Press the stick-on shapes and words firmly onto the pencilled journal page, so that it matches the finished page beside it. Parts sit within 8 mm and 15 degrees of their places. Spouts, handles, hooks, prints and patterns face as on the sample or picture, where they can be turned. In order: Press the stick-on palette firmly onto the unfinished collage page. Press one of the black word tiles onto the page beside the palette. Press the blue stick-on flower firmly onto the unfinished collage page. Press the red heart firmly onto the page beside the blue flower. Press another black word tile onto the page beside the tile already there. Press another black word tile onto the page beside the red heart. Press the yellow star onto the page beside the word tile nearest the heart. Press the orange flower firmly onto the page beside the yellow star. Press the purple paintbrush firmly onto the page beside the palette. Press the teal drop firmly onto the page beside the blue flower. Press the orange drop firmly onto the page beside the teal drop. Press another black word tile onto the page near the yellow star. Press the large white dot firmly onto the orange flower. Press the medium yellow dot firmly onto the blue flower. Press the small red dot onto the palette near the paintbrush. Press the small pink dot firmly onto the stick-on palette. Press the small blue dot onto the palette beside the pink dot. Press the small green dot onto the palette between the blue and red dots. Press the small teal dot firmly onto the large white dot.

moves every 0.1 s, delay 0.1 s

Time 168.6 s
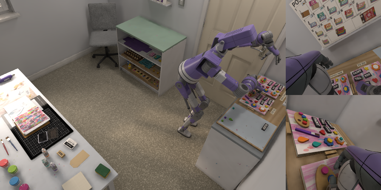C546 R773850597500600500599500489011t517528605i517566608m507544574r490540566e699788543 L771761606500600500415500553096t515512623i521394624m504394625r487393622e768758677

R485484487500503499500t500499501
R471484478500504499500e481492472
R462490470500504500500e472493466
R458496466500504501500e466495465
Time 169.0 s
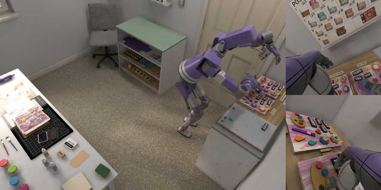C546 R765844590501600500599499484012t518527607i517566608m507544574r490540566e691785532 L772761606500600500415500553096t515512623i521394624m504394625r487393622e768758677

R457500466500505501500e462497467
R456501465500505501500e459497469
R456500465500505500500e455496471
R456500465500504501500e452495474
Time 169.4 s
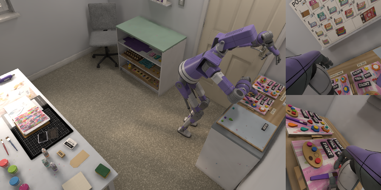C546 R744843573501600500597499477013t517527607i517566608m507544574r490540566e674784519 L772761606500600500415500553096t515512623i521394624m504394625r487393622e768758677

R456500465500504501500e449493477
R457501465500504501500e448492481
R456501465500505500500e444490484
R456501465500505500500e442487488
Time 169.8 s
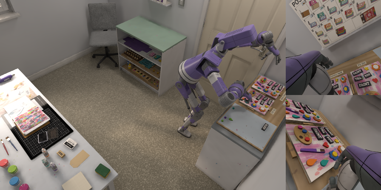C546 R728843560501600500596500472013t517527607i517566608m507544574r490540566e651780510 L772761606500600500415500553096t515512623i521394624m504394625r487393622e768758677

R456500466500505501500
R457500466500504501500
R456501465500504501500
R457500465500504500500
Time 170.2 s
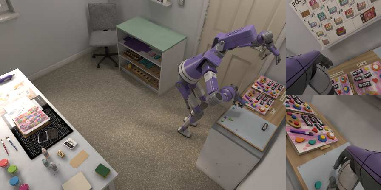C546 R707843544500600500594500465013t517527607i517566608m507544574r490540566e625774509 L772761606500600500415500553096t515512623i521394624m504394625r487393622e768758677

R457500465500505500500
R457500466500505500500
R456502465500505501500
R457504466500505501500
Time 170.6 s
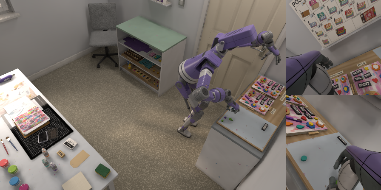C546 R691843531501600500591500459013t517527607i517566608m507544574r490540566e601764517 L772761606500600500415500553096t515512623i521394624m504394625r487393622e768758677

R462509469500504500500
R467515473500504500500e477491516
R480519484500504500500
R492518493500503500500
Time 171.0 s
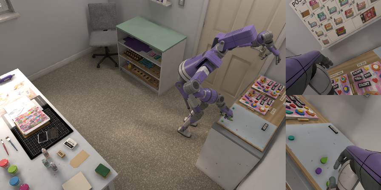C546 R676848519500600500588500453013t517527607i517566608m507544574r490540566e590760523 L772761606500600500415500553096t515512623i521394624m504394625r487393622e768758677

R499512499
hold
hold
hold
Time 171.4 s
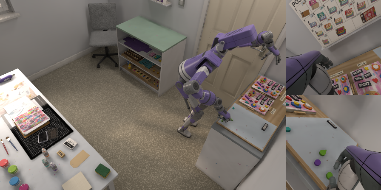C546 R675852518500600500588500452013t517527607i517566608m507544574r490540566e592761522 L772761606500600500415500553096t515512623i521394624m504394625r487393622e768758677

R501506500499501500500
R501512500
R500513500
R500512500
